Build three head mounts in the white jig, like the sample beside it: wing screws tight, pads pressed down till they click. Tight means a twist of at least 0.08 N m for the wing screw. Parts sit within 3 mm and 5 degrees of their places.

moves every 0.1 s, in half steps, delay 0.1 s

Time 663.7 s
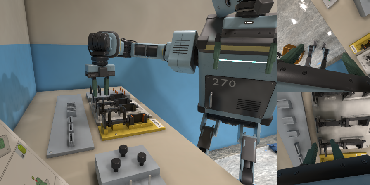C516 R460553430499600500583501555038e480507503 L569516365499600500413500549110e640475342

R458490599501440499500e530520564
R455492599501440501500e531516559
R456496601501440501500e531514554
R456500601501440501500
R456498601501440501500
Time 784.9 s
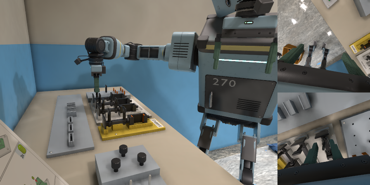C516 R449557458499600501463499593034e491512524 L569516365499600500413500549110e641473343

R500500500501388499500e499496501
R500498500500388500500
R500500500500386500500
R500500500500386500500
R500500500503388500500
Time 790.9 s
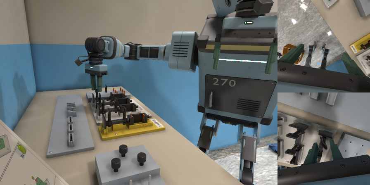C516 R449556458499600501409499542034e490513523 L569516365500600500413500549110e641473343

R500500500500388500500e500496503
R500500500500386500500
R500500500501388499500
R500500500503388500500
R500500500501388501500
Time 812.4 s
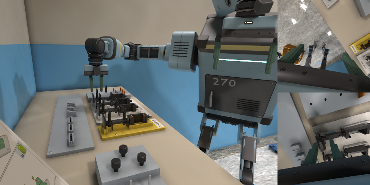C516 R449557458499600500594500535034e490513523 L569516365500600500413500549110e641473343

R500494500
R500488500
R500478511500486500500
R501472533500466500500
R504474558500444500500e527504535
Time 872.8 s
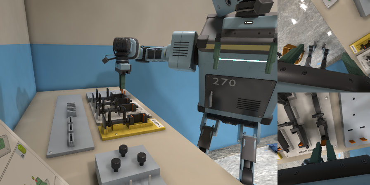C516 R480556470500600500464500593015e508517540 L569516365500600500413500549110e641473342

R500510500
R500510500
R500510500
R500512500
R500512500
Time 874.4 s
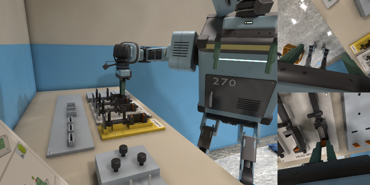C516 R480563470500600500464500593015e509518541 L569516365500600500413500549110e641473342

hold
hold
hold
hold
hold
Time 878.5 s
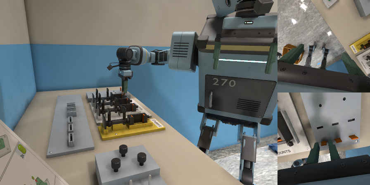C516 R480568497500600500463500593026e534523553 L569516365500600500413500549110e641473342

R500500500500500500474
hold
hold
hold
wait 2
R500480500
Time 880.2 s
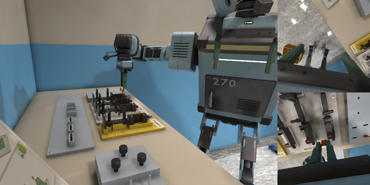C516 R482552461500600500463499593015e503515537 L569516365500600500413500549110e641473342

R505496393
R505500393
R505506395
R504516414499500501500
R503522438
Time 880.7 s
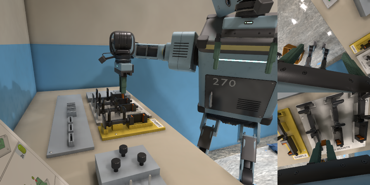C516 R484553430499600501463499593015e481508507 L569516365500600500413500549110e641473342

R501520467
R499512490
hold
hold
R501500501
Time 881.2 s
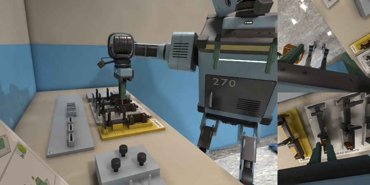C516 R484555426499600500463500593015e479508503 L569516365500600500413500549110e641473342

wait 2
R501504501
R503508500
R503510500
R500510500
R500510500
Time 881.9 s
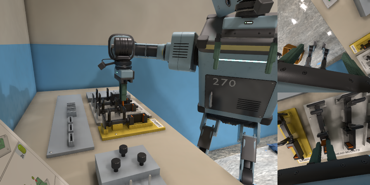C516 R485557426499600500463500593015e479508503 L569516365500600500413500549110e641473342

R500510500
R500512500
R500514500
R500512500
R500510500
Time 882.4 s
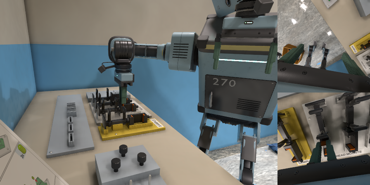C516 R485560426499600500463500593015e480508503 L569516365500600500413500549110e641473342

R500510500
R500510500
R500510500
R500506500
hold
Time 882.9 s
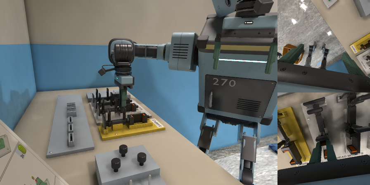C516 R485563426499600500463500593015e480509503 L569516365500600500413500549110e641473342

hold
R500500500500500500510
R500500500500500500507
hold
hold
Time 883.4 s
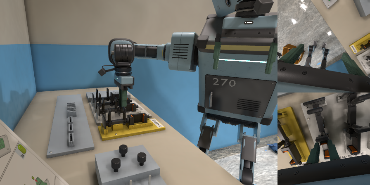C516 R485563426499600500463500593022e480509503 L569516365500600500413500549110e641473342

hold
R500496500
R500496500500500500478
R500498500
hold
hold
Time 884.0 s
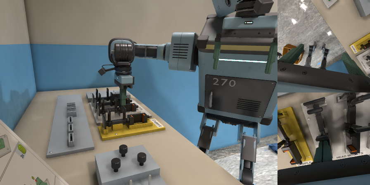C516 R485563426499600500463500593000e480509503 L569516365500600500413500549110e641473342

hold
R500504500
R500510500
R500514500
R500516500
hold
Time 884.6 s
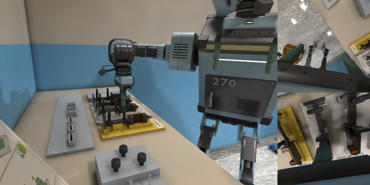C516 R485563426499600500463500593000e480509503 L569516365499600500413500549110e641473342

hold
R500506500
R499494504501500499526
R499484521
R496476544
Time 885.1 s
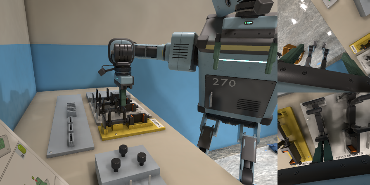C516 R484562428500600501463499593019e480509505 L569516365500600500413500549110e641473342

R493476572
R492482593
R490488603
R490494606500500500500
R490496603
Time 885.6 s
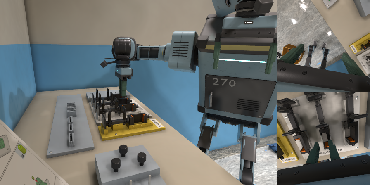C516 R482557453499600500463500593026e495515529 L569516365499600500413500549110e641473342

R490498603
R490500603
R489502605
R489504605
R490506603e586492549
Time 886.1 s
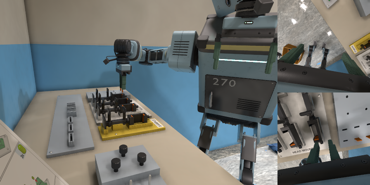C516 R479558479500600499463500593026e513521544 L569516365499600500413500549110e641473342

R490508603e586484544
R490512600e576498531
R490522583e559506520
R494526562e544508513
R496518533
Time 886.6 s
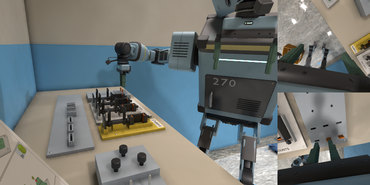C516 R477562506500600499463501593026e537522554 L569516365499600500413500549110e641473342

R499512510
hold
hold
hold
R500506500
R499514499
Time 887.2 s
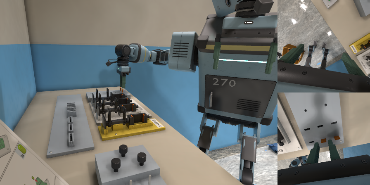C516 R477564507500600500463500593026e538522554 L569516365500600500413500549110e641473342

R499518499
R500516500
R500512500
R500508500
hold
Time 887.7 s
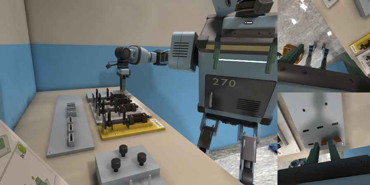C516 R477568507500600500463500593026e538523554 L569516365500600500413500549110e641473342

hold
R500500500500500500474
hold
hold
hold
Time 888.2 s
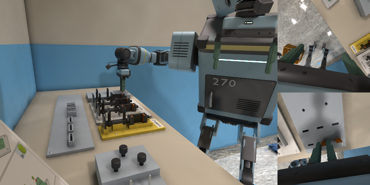C516 R477568507500600500463500593015e538523554 L569516365500600500413500549110e641473342

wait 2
R500480500
R499462496
R501458476
R501460450
R498464422
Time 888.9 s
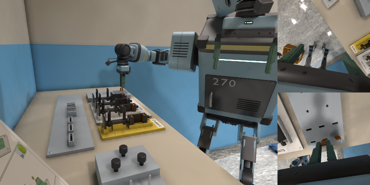C516 R477562505500600500463500593015e536522554 L569516365500600500413500549110e641473342

R500470401
R500476393
R501480391
R500484390
R500488390497498500500e414476439
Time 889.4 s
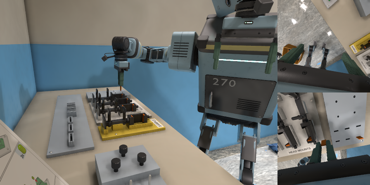C516 R477554479500600500463499593015e513518544 L569516365500600500413500549110e641473342

R500494390e418474429
R501500394e423478424
R500510412
R500520435
R499518467
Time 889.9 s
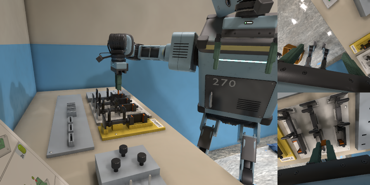C516 R477553450500600500462500593015e492512525 L569516365500600500413500549110e641473342

R500510492
R500504500
hold
hold
hold
R501504501
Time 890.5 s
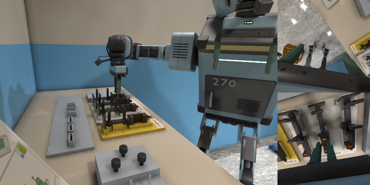C516 R477556446500600499462500593015e489511522 L569516365500600500413500549110e641473342

R501508501
R501510501
R500510500
R500510500
R500512500
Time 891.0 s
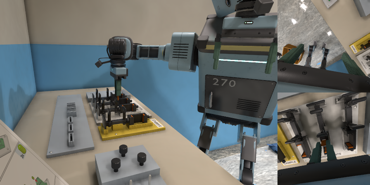C516 R477558446500600499462500593015e490512522 L569516365499600500413500549110e641474342

R500512500
R500512500
R500510500
R500510500
R500512500
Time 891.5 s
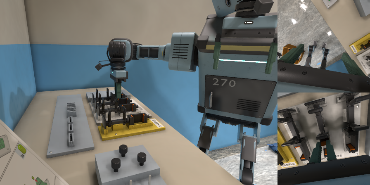C516 R477561446500600499462500593015e490512523 L569516365500600500413500549110e641474342

R500512500
R500510500
R500506500
hold
hold
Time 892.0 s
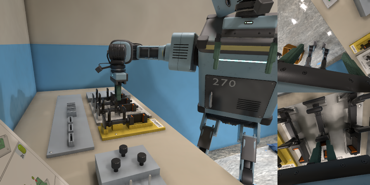C516 R477563446500600499462500593015e490512523 L569516365500600500413500549110e641473342

R500500500500500500510
R500500500500500500507
hold
hold
R500498500
R500494500
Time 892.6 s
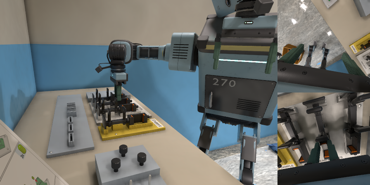C516 R477563446500600499462500593022e490512523 L569516365500600500413500549110e641474342

R500494500500500500478
hold
hold
hold
R500502500
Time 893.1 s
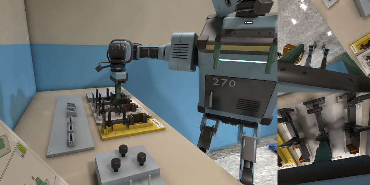C516 R477562446500600499462500593000e490512523 L569516365500600500413500549110e641474342

R500506500
R500510500
R500514500
R500516500
hold
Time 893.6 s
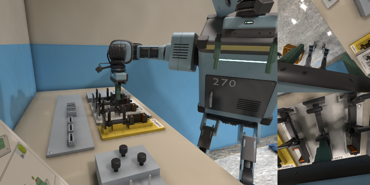C516 R477563446499600499462500593000e490512523 L569516365499600500413500549110e641473342

hold
R500504500
R500492503500500500526
R499480521
R497472545
R496476575
